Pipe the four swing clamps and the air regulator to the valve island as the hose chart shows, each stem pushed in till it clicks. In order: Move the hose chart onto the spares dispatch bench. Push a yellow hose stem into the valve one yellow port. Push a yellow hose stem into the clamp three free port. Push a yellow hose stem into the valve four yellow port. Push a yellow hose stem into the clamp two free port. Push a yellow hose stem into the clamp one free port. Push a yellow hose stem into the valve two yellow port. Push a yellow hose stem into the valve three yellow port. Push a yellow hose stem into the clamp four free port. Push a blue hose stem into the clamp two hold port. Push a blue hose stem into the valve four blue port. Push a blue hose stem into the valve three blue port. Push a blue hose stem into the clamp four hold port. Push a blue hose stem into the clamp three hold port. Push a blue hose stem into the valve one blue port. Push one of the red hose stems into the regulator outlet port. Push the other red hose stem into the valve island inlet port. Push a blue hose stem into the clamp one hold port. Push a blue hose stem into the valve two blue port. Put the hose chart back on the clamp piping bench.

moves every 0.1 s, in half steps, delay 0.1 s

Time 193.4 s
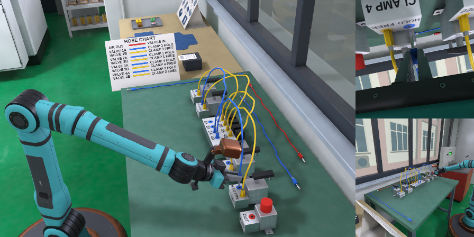C534 R540724490584548526470500595011

R500514502
R500522502
R500522500
R498514500500500498500
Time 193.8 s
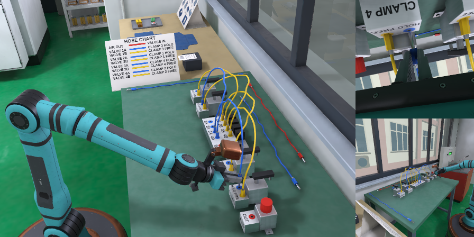C534 R540727490584547526471499596011

hold
R498500500
hold
hold
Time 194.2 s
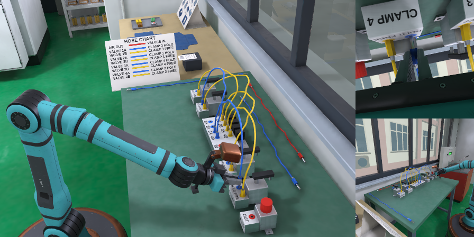C534 R540729490584547526471500596011

R498512500
R498526500
R498540500
R498546500
R498548502
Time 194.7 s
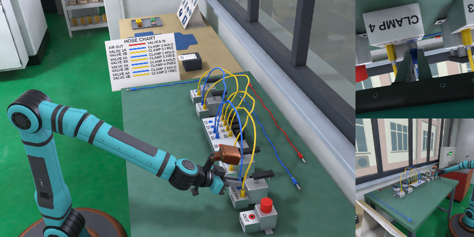C534 R540731490585546526471500596011

R500554502
R500544502
R500536502
R500524502
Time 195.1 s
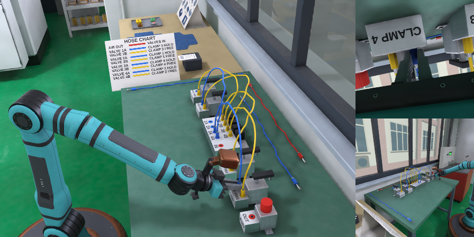C534 R540734490586543526471500596011

R500510502
R500502502
R500494502
hold
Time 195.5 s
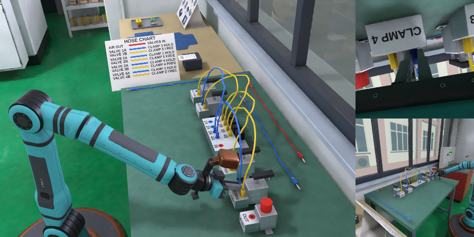C534 R540734490586544527471500596011

hold
hold
hold
R498496500500500500500
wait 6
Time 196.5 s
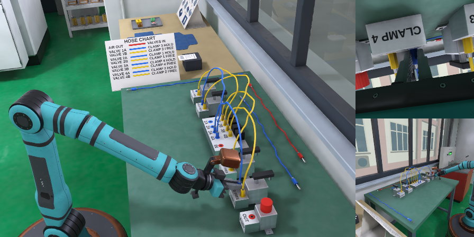C534 R540734490585546526471500596011

hold
R498498500500500500512
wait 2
R498498500
R496496500
R486488498500500502500
